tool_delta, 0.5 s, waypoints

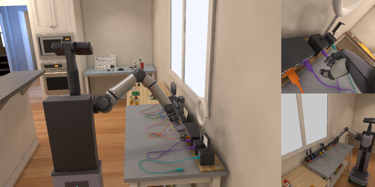R 243 694 1286, 21 98 5, 27 -1 -96, 21, tips 13 22 104, 17 57 106, 3 56 105, -10 56 102. Base. Camera 1582, -1 29 96, 100 4 0

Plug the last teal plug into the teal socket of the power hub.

R501497500500500500501t500500500i500500500m500500500r500500500 B468500500
